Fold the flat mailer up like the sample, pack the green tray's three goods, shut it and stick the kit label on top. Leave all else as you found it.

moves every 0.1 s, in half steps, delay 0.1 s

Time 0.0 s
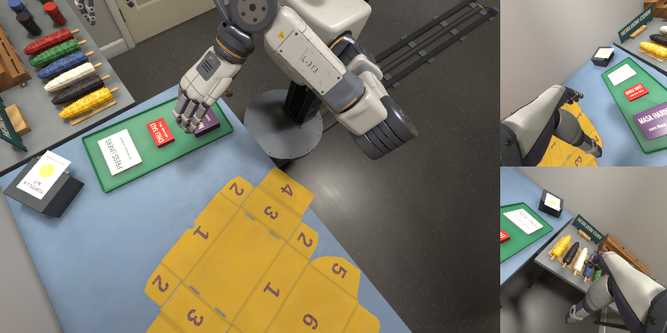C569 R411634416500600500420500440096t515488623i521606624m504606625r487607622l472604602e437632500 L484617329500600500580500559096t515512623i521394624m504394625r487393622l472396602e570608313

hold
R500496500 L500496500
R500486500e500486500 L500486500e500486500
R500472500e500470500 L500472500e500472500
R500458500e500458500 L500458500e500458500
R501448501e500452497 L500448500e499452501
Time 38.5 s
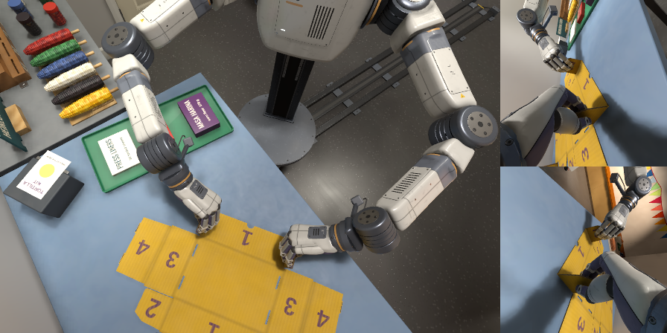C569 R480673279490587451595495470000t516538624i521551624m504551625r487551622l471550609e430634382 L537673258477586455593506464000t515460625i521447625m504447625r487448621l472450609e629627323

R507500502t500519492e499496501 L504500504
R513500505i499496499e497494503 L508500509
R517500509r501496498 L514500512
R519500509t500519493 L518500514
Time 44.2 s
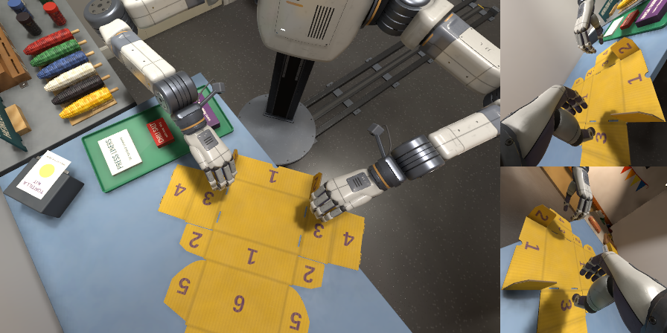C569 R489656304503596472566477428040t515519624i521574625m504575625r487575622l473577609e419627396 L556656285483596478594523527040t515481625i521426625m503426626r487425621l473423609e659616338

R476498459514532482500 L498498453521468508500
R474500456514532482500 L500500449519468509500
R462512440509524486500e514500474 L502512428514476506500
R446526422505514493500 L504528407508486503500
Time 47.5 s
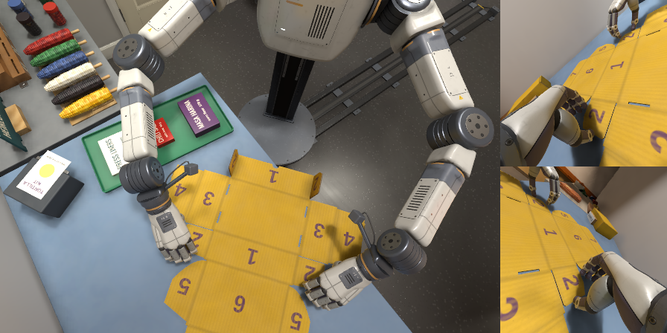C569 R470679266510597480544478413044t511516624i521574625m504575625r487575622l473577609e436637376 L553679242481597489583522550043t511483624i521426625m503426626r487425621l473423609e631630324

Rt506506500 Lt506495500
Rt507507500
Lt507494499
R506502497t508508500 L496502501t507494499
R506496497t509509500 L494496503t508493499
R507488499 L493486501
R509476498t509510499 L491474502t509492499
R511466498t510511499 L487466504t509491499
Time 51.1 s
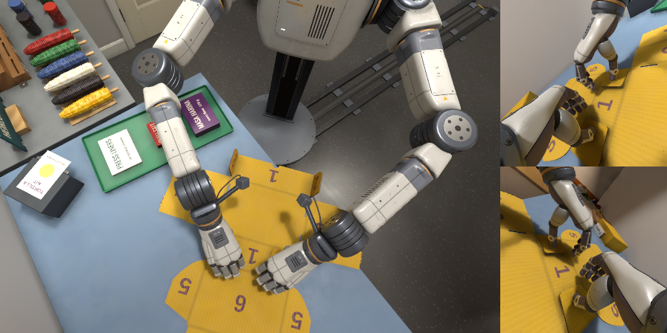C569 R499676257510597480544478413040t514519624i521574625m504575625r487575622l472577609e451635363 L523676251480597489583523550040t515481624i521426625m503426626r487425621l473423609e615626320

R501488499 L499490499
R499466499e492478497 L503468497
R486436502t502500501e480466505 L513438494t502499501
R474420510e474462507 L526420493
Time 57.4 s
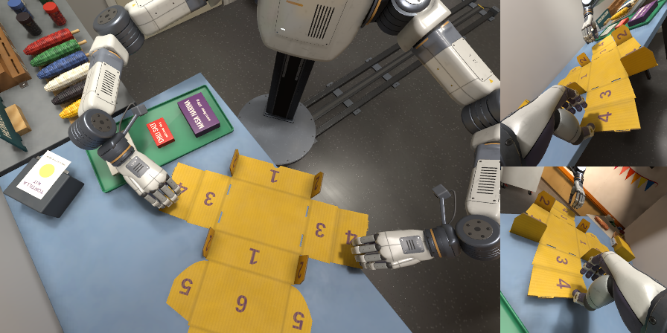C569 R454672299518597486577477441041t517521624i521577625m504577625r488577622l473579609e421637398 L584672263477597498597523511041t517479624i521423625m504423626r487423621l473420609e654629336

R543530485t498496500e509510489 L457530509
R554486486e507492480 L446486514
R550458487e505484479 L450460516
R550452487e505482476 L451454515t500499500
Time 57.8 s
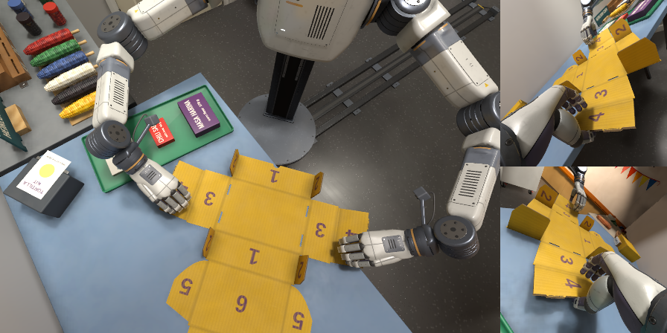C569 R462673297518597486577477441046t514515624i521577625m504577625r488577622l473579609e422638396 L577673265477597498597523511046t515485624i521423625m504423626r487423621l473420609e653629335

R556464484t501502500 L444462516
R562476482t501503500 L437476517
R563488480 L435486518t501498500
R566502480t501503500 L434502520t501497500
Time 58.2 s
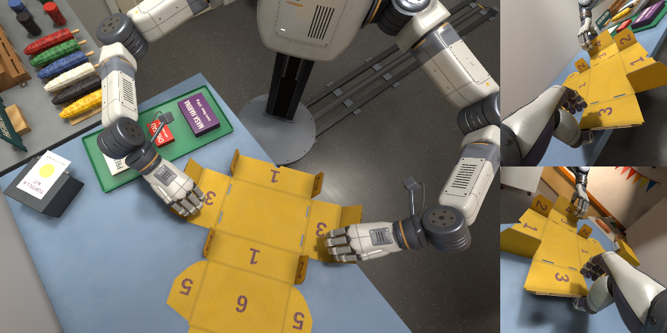C569 R474666293518597486577477441048t513513624i521577625m504577625r488577622l473579609e425635390 L564667268478597498597522511049t514487624i521423625m504423626r487423621l473420609e649626332

R567516482t502505500 L434516520t502494500
R560534483t504508500 L440536517t502492500
R552548485t505511500 L450546513t503490500
R536550489 L466548510t504491500
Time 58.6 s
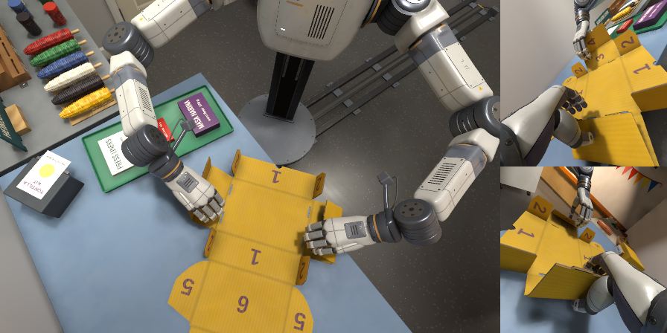C569 R486671290518597486577477441047t515515625i521577625m504577625r488577622l472579609e429638385 L552671272478597498597522511046t514484624i521423625m504423626r487423621l473420609e644629330

R520544492t502508499 L480540505t503494500e490512498
R507522496t500502500 L493522501t500501500
R501506501t499497500 L499504501t499504500
R497482503t498495500 L503482500
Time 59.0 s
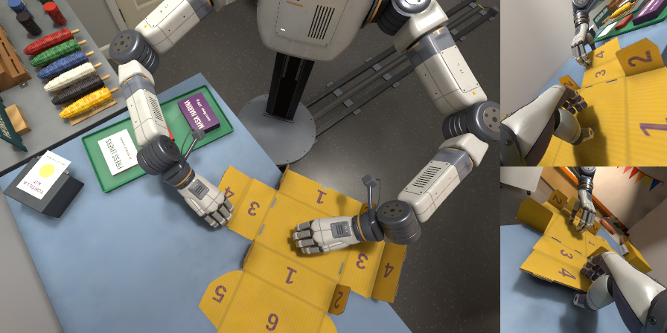C569 R489676289518597486577477441041t517521624i521577625m504577625r488577622l472579609e431640384 L550677272477597498597523511042t516481624i521423625m504423626r487423621l473420609e643631330

R496460501e490476501 L506458497
R486438502 L514438495
R474428507 L524426494
R464422511 L537424490
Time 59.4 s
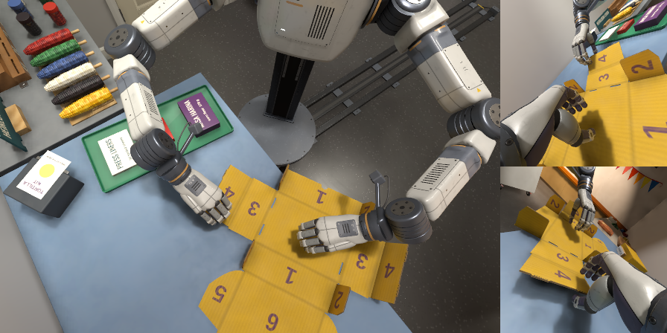C569 R486666290518597486577477441045t515517624i521577625m504577625r488577622l472579609e429635384 L552666272477597497597523511045t515483624i521423625m504423626r487423621l473420609e645626330

R464430511501500501500 L532428490500496500500t500506500i500494500m500494499r500495500l500495500e517464504
R494454497507502507500 L487448504500484500500
R532484482512504513500 L434466522501472501500
R556500473515504516500 L410484544500466503500t500502500r500498500
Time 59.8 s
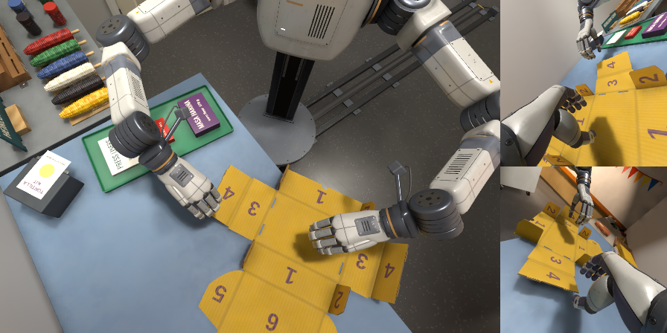C569 R485656290514599490577483439045t515517624i521577625m504577625r488577622l472579609e429629381 L551655272478597495595523520055t515488624i521418625m504418625r487418621l473415609e646620330

R559504470513506518500 L419492557498464504500
R559508470512506516500 L451500583495466507500
R558516472511504515500e549482447 L478508604497470508500
R552530474507502510500e543492458 L495514613497472511500
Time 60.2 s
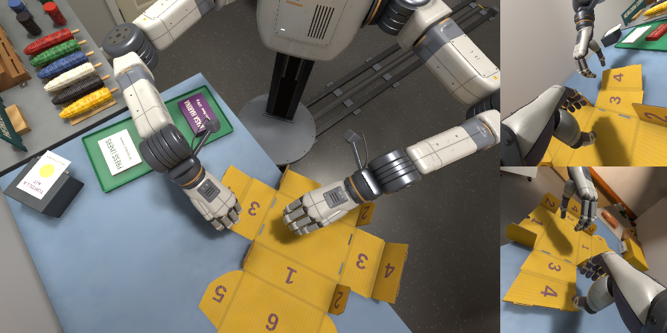C569 R494658285504600498576496435045t515517624i521577625m504577625r488577622l472579609e436626373 L539654284476597488588526539056t515489624i521418625m504417625r487417621l473415609e647617330

R547540474e537506469 L498518613497472511500
R538550476501500501500e532516479 L499528609495474510500
R532548479 L502540601494478511500
R528542483 L510556583491484514500
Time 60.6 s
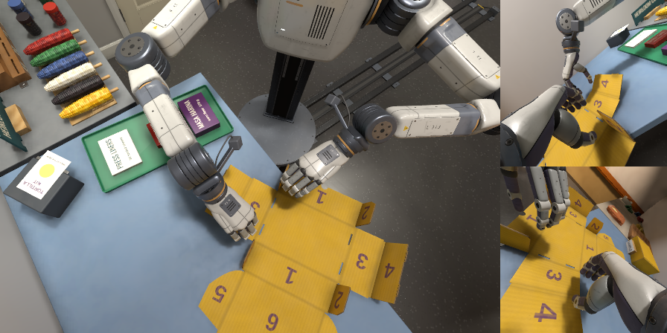C569 R504667280500600500576500435045t515517624i521577625m504577625r488577622l472579609e446627364 L539660309472594480577535554056t515489624i521418625m504417625r487417621l473415609e655623336

R522534485 L515566564491488514500
R515522489 L513556545494494511500
R509514495 L509538527495498507500
L505520512m500500501
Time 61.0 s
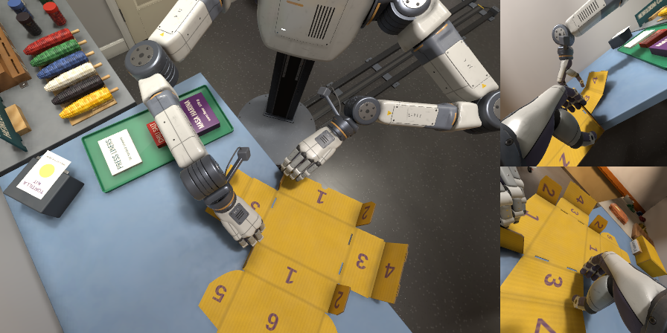C569 R507672277500600500576500435045t515517624i521577625m504577625r488577622l472579609e449629363 L541670318466590474571543556057t515489624i522416625m504417625r487417621l473415609e658633341

L501508504499500501500i499502500
Lm500501501
Li499503500
Li499504501
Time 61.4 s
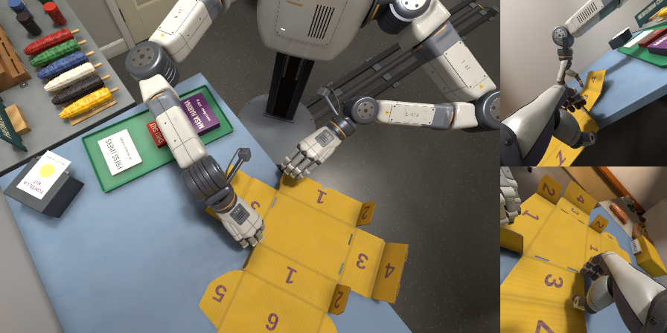C569 R508672277500600500576500435045t515517624i521577625m504577625r488577622l472579609e449630363 L541671319465590473570544556057t515489624i521416625m503417626r487417621l473415609e659636343

R500496500t500505500i500496500m500495500r500495500l500496500 L500496500t500488500i499513500m501512500r500512500l500512500
R499492499 L500488500m501513500
R497484500i500496500m500495500r500495500l500496500 L500472500t500489500i500498500m501513500r500512500l500511500e499476490
R494474503t500504500i500496500m500496500r500496500l500495500 L499450499t500497500
R491464505t500502500i500499500m500499500 L507438493499504499500t500497500m500503499l500502500
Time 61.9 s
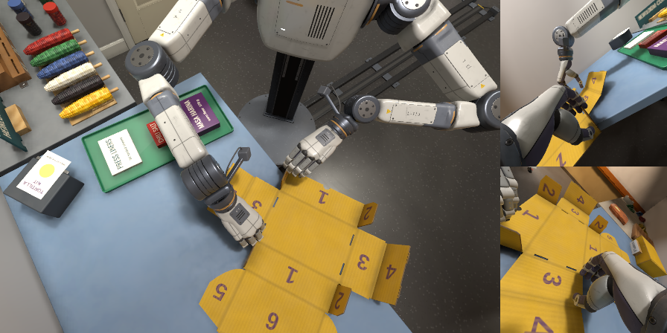C569 R507671277500600500576500435037t515521624i521573625m504572625r488572622l472576609e449629363 L541669319465590473570544556037t515478624i521425626m504429626r487429622l473427609e659634342

R488454508499500499500t501513498i500494499m500496499 L519438485495512494500i500506499m500501499
R481454515496498496500t502523494i500488498m500493498 L535456476491520490500t501486496i499514498m500504498
R472462526493494490500t500502500i500499500m500498500 L547478468486526488500t500498500i500509500m500499500
R464478535491492484500t499492502m500502501 L551494464485530487500t500495499i500501500m500501500
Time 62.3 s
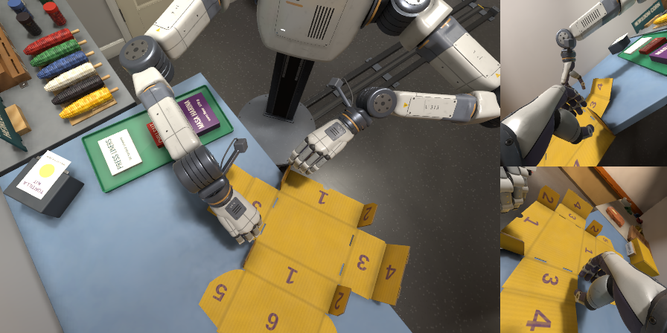C569 R504661280502600498577497436013t516537621i521564624m504566624r488570622l472572609e443626366 L546657316467590472577543547025t516470623i521427625m504434624r487431622l473429609e665622345

R461490541487490480500e442524558 L553500463484532485500t501487496i500504499m500503499
R460498542487488480500 L554498461484532485500t500501500i500501500m500500501
R461500541487488480500 L553500463485532487500t500494499i500507500m500502500
R466500539487490480500 L553500463485530487500t499512503i500502501m500497501
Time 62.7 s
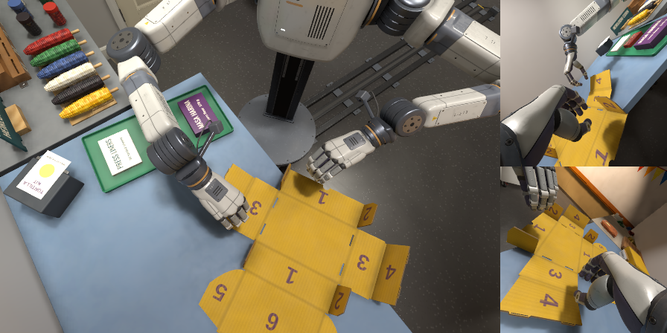C569 R498659286514599491579483442029t515525624i521569625m504569625r488570622l472572609e435630374 L556657309470590469588539527016t516463621i521430624m504435624r487431622l473429609e671616351

R466500539487490480500 L553500463485530487500
R463502539487488480500 L551498464484530485500
R461502541487488480500 L550498466484532485500
R463502539487490480500 L553500463484534485500
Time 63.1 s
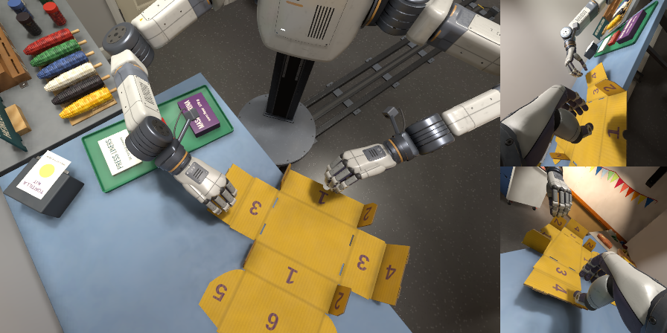C569 R490659295530594483580465451030t515525624i521570625m504569626r488570622l472572609e427639389 L567656301472589465595531502027t515474624i521432625m504432625r487431622l473429609e675613356

R467506535487490480500 L554500461484534485500
R472512528488492478500 L554500464484534485500
R478520517487496477500 L554500464484532485500
R483524511488498478500e501534531 L553500463484532485500e496494493
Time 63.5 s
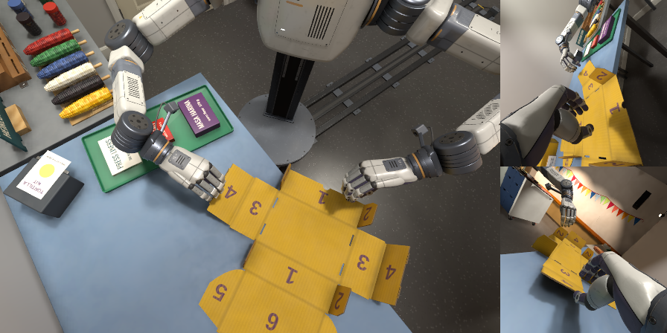C569 R485660301543587477577451459030t515525624i521570625m504569626r488570622l472572609e424644396 L577656294472588462596521480028t515474624i521432625m504432625r487431622l473429609e675614357

R488524505490500480500e505530523 L550500463485530487500
R493518504492500483500 L544498468486526488500
R494512503495500488500 L534500478489520491500
R497506503497500494500 L520500487493512493500
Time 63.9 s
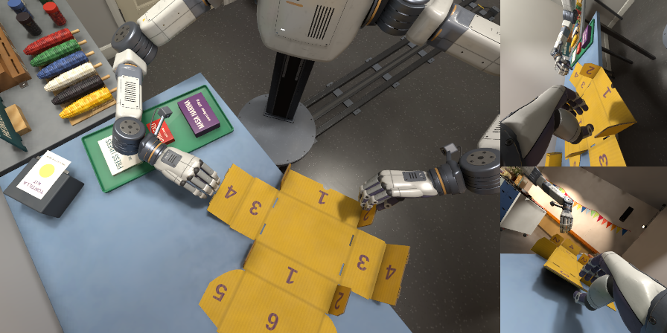C569 R483664302556578471569437464030t515525624i521570625m504569626r488570622l472572609e425651402 L588656287472587459590509457028t515475624i521432625m504432625r487431622l473429609e674613355

R499502501
hold
L500500500500500500500
hold
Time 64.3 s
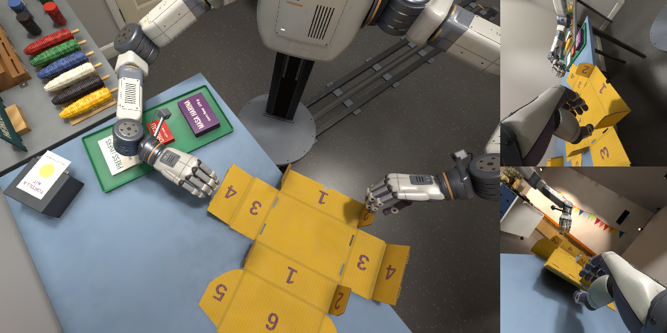C569 R482664302557577470568436464030t515525624i521570625m504569626r488570622l472572609e425652402 L590656285472586458589506454028t515475624i521432625m504432625r487431622l473429609e674613355

hold
R521504497499500499500t500502500i500498501m500498500r500498500l500498500 L504518496500502500500
R540510493499502496500t500504499i500499500r500495500l500495500 L509538492t500495500i500505500m500505500r500505500l500505500
R549522485497502494500t501511498i500496499m500497499r500495500l500495500 L507560493500502500500
R540528482t500505500i500494500m500494500r500494500l500495500 L506568497t500495500i500505500m500505500r500505500
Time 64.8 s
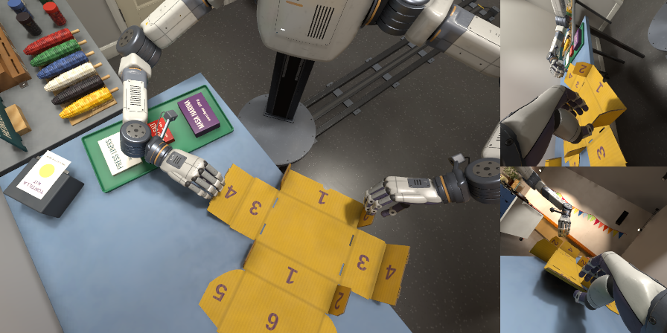C569 R487666302558576469567434464026t515527624i521568625m504568625r488567622l472569609e427653401 L591661285472586458588506453024t515473624i521434625m504434625r487433622l473431609e673614354

R533526483i500496501r500494500l500495500 L501566501t500496500i500505500m500505500r500505500l500505500
R523518490499500499500t500500501i500497501r500494500l500494500 L500552500t500497500i500505500m500505500r500505500l499505500
R512510495t500502501i500494500m500495500r500494500l500494500 L500530500t500496500i500505500m500505500r500505500l499505500
Rt500504500i500493500m500494500r500494500l500494500 L500512500t500496500i500505500m500505500r500505500l500505500
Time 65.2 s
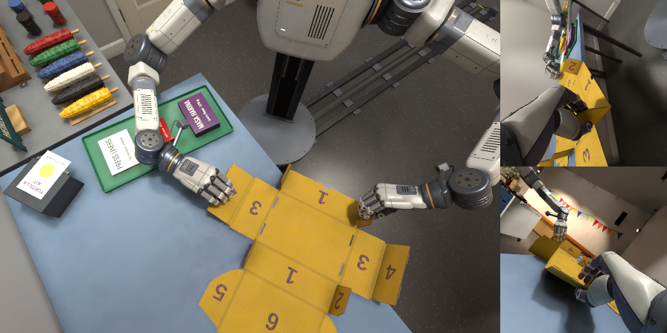C569 R494670299559574468565433465015t515532624i521563626m504562626r488559622l472561609e431658399 L591673284472587459588506453011t515467624i521441625m504441625r487440622l472438609e673618353

Rt500505500i500493500r500494500l501494500 Lt500496500i500505500m500505500r500505500l500505500
Rt500506500i500493500m500494500r500494500l501494500 Lt500496500i500505500m500505500r500505500l500506500
Rt500505500i500493500m500494500 Lt500496500i500506500m500505500r500505500l500505500
Rt500505500m500494500l500497500 Lt500496500m500504500r500504500l500505500
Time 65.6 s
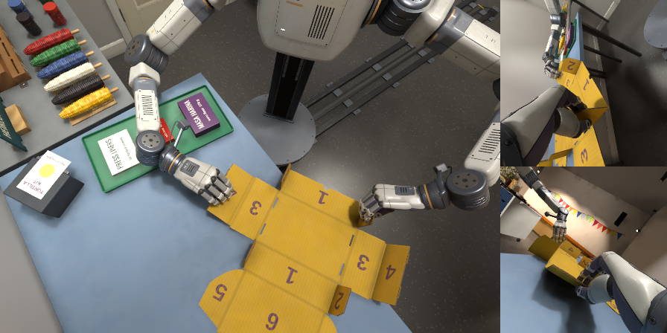C569 R494670299559574468565433465002t515537625i521554626m504554626r488553622l473554609e431658399 L591673284472586458588506453002t516463624i521446626m504447626r487446622l472444609e673618353

Rt500506498i500496498m500499499r500498499l500496500 Lt500499499i500502499m500501499r500506500l500506500
Rt501513495i499494497m500499498r500497498 Lt500492497i500504498m500501499r500505500l500505500
R496500498501500501500t502520492i499491496m501497497r500496498 L494500503t501485494i499507497m500503498
R489498499503498503500i499491496 L488500508t502480492i499509496m500504497r501503499
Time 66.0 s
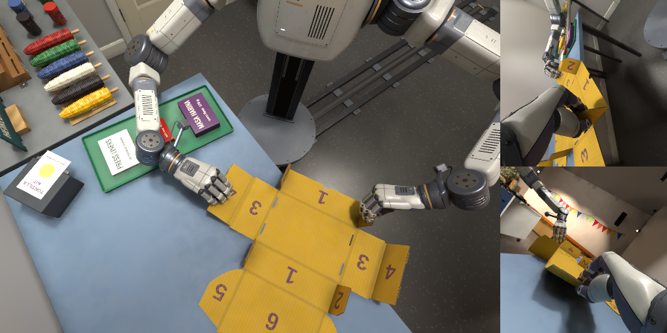C569 R493670299559574468566433465000t515539624i521553626m504554625r487552622l472551610e431657398 L591673285472586458588506453000t515462624i521448625m504448625r487450622l472450609e673618353

R477498499504496507500i499490496m501495498l500499500 L477500516500496500500t502482493m500504498r501504498
R467498500507496510500m500495498 L466500522500494500500t502482493l500501500
R462496500508494515500e484464488 L455500528500492500500e496492498
R456496499509492516500 L448500532500492500500e497488494
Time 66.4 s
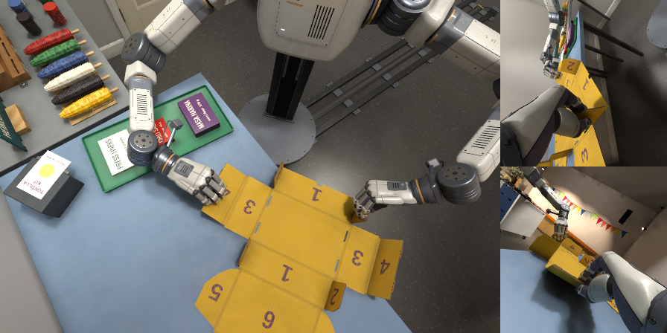C569 R488670299555579473571439465000t515539624i520552625m504553625r487552622l472550610e429653397 L585673288473586457589506456000t516462624i521448625m504449625r487451622l472451609e673617353

R450496499509492519500 L440500535501492501500
R449498500510492520500 L439500537501490501500
R450496499510490520500 L436498539500490500500
R453498499510490520500 L437500538500490500500
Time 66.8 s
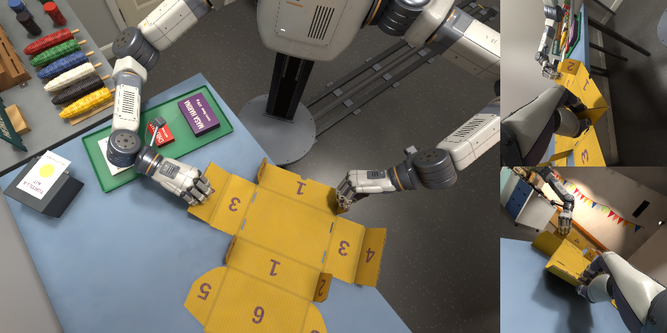C569 R477669299545587481580451467000t515539624i520552625m504553625r487552622l472550610e427646393 L573673296476587456592506462000t516462624i521449625m504449625r487450622l472451610e671616351

R456500499508492520500 L437500535501490501500
R459502499508492520500 L442500534501490501500
R465502500508492517500 L449500530501492501500i499507498l501502499
R472502499506494513500 L456500523500494503500i500506498
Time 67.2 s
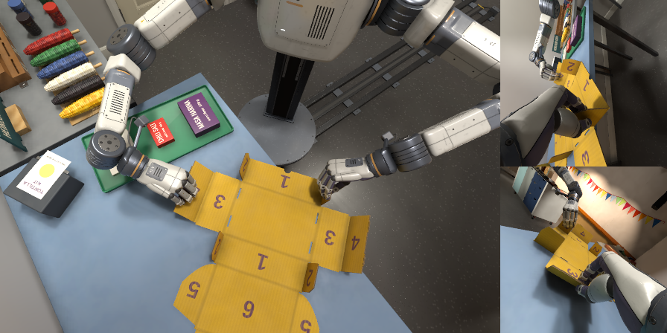C569 R469669299535593487587462469000t515538624i520552625m504553625r487552622l472550610e427642390 L563673302479587455594506467000t515462624i521449625m504449625r487450622l472450610e668615347

R480504499504496510500 L468500515e484490482
R489504499504498507500 L478500512500496500500t501486495i500504498m500502499r501503498l501501499e489492488
L488498505t500495499i499501500m500501500r500501499l500501500
R500504500501500501500t503519493i500492497m500497499l500498499 Lt500501500i499499500m500499500r500499500l500499500
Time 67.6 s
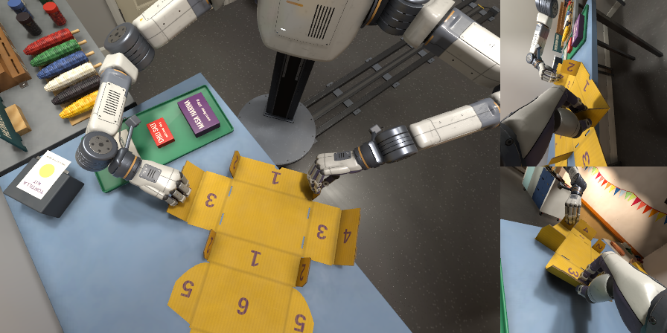C569 R465669299530595490590469471000t515538624i520552625m504553625r487552622l472550610e427639388 L557673305480587454595505469000t515463624i521449625m504449625r487450622l472450610e664614343

R503502500 Lt500503500i500497500m500496500r500497500l499498500
L500498497t500504500i500494500m500494500r500495500l500496500
L501496499t500515499i500478501m500482500r500482500l499474500
L501488499t500523499i500477501m500478501r500478500l501473499
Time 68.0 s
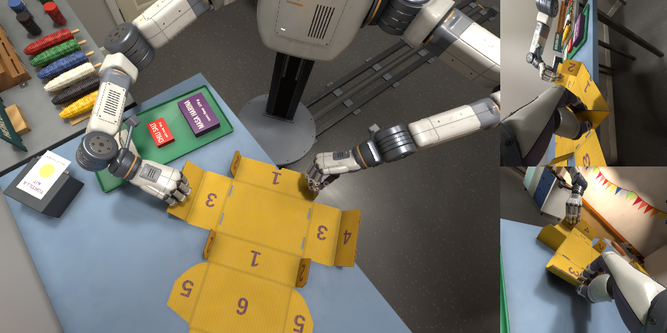C569 R465670299530595490591469471000t515538624i521552625m504553625r487552622l472549609e427639388 L557672305480587454595506469013t515470625i521442625m504442625r487443622l471443610e664614343

L501470499t500517499i500481500r501482500l501481499
L502452496t500506500m500490500r501490499l502491499
L505434487507496502500r500494499l500497500
L510426475513492502500
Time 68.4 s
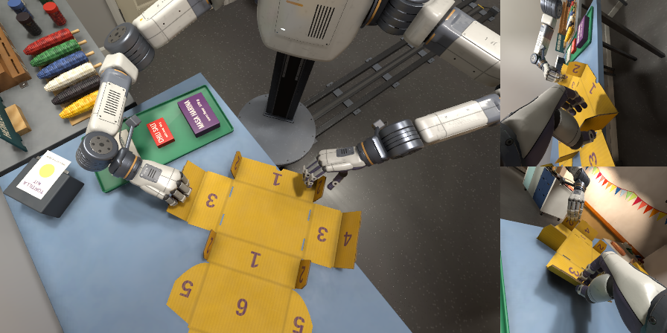C569 R465670299530595490590469471000t515538624i521552626m504553625r487552622l472549609e427639388 L557664304480587455595507470046t515485624i521423625m504424625r488425622l473421609e665611344

L515444457521486505500r500498500
L515472443528482507500t500499500
L517490436534480507500e484496485
L517492433535480506500
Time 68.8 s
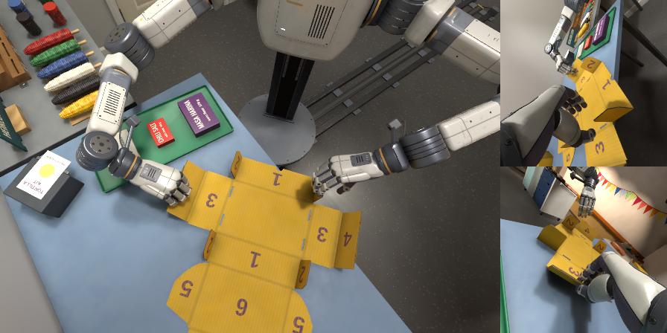C569 R465670299530595490590469471000t515538624i521552626m504553625r487552622l472549609e427639388 L560656296480592466597514481045t515484624i521423625m504424625r488423622l472420609e665610344

L519492434532480506500
L519492434532478506500
L520492433532478506500
L522494432531480504500
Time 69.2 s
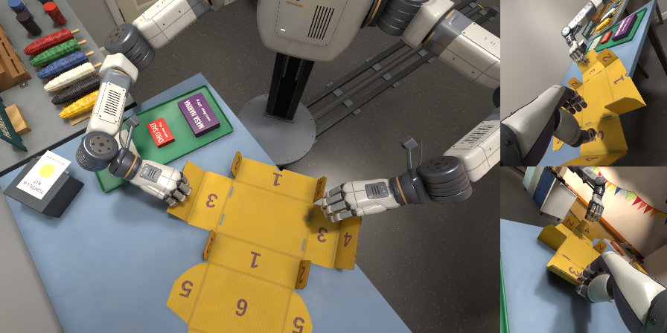C569 R465670299530595490590469471000t515538624i521552626m504553625r487552622l472549609e427639388 L564655284480597486598520499045t515483624i521423625m504424625r488423622l472420609e661610340

L532502419522486504500
L539518413513492502500e464514473
L533548429e470520479
L516570458e475524482
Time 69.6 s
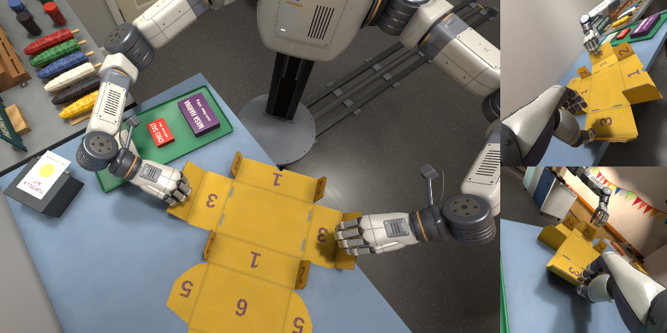C569 R465669299530595490590469471000t515538624i521552626m504553625r487552622l472549609e427639388 L571658267477597498597523510045t515483624i521423625m504423625r488423622l472420609e653613333

Re499496499 L504568483
L499552493
L493542501
Lt504492501
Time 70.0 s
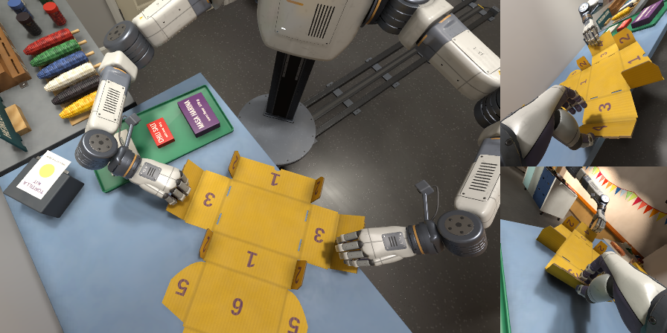C569 R465669300529595490591469471000t515538625i521551625m504552625r487551622l472550609e427638388 L573666265479598497597521511054t510492624i521423625m504423625r488423622l472420609e651616332

Rt502520492m500499499r501497499 Lt507488501
Rl501498499 Lt507486501
Lt508483500
Lt509482500
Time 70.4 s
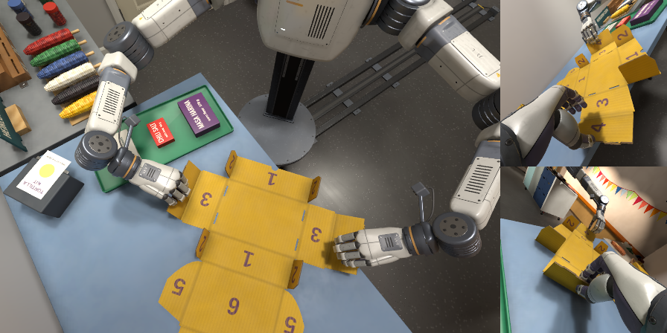C569 R464669299529595490591469471000t515538624i521551625m504552625r487551622l472551610e427638388 L572668265479598497597521510053t510492624i521423625m504423625r488423622l472420609e651616332

L491508502t510482499
Lt510481499
Ri500494497 Lt510482498
Rm500499500 Lt509483498
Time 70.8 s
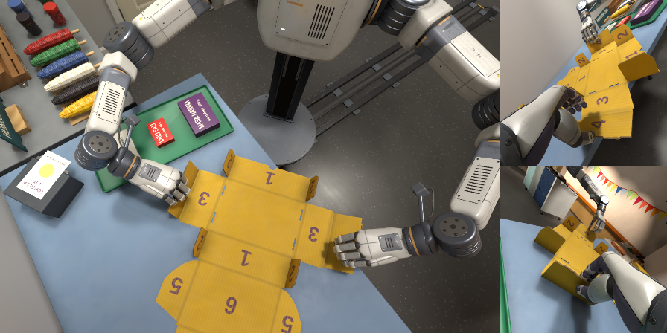C569 R464669299529595490591470471000t515538625i521550625m504552624r487551622l472552610e427638388 L573668264479598497597521510047t513485625i521423625m504423625r488423622l472420609e651616332

R507502496503504506500t504531486i499489495m501496499r501495498l502496498 Lt509484498
R512498495506506516500t505538479i498484492m501494497r501494497l502495498
R517494492510506523500t505539479 Lt509485498
R522494491510504526500i498485493
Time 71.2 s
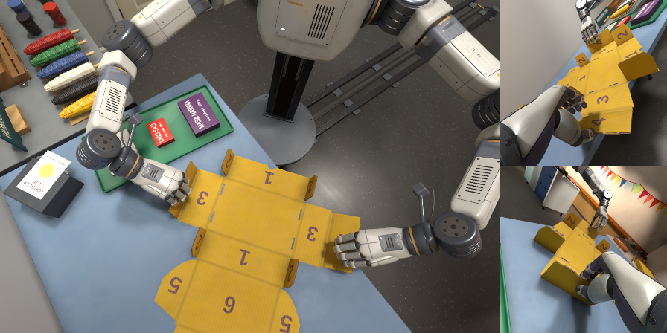C569 R465669299521597492592477469000t515538624i521550625m504551624r487551622l472553610e427637387 L573667264479598497597521510044t515482624i521423625m504423625r488423622l472420609e651616332

R526498490510504529500
R527502489511502530500
R527502489513502532500 Lt507489498
R527502489510502529500t505537480i497486493m500496498l501495498
